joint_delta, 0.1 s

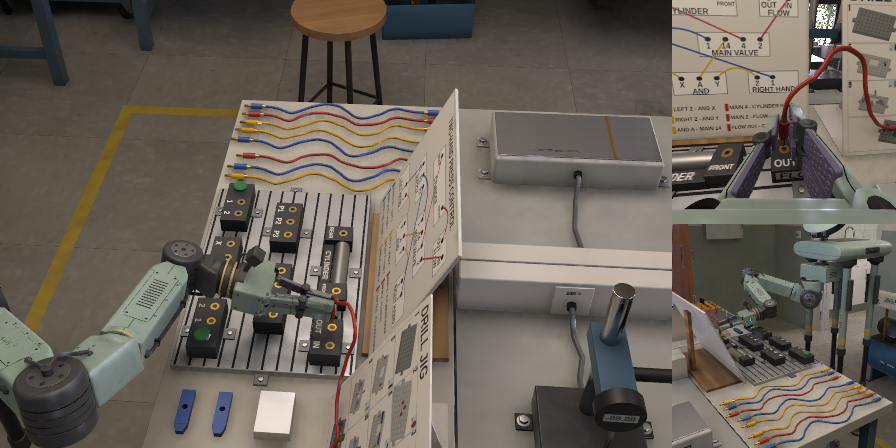R joints 53 106 -95 134 -161 84 104, 802 42 104, 97 -15 -21, -15 -99 0, 12. Torso joints 576. Base. Camera 859 -942 1199, -2 73 -68, 100 2 -2

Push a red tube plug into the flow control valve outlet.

R488498478500472518504488
